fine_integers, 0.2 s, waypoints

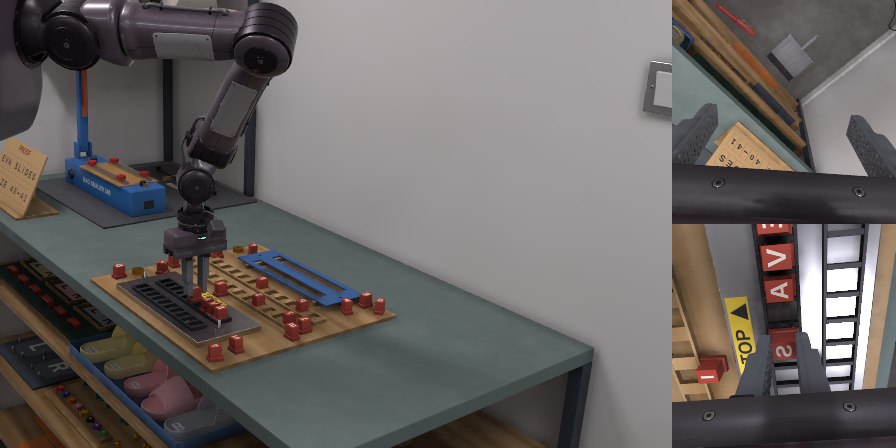R 216 -375 54, 0 0 -100, -73 69 0, 19. L 443 319 364, 0 0 -100, 0 100 0, 110. Base. Camera -1256 -801 683, 95 10 -31, 13 -99 5
21584,-37542,5407,12425,-28796,24,1877,44250,31943,36421,-13,-31406,-22,11000,0,0,0

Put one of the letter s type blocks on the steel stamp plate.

21605,-37522,4949,12429,-28796,33,0,44241,31933,36425,-14,-31417,-15,11000,-4,7,-1
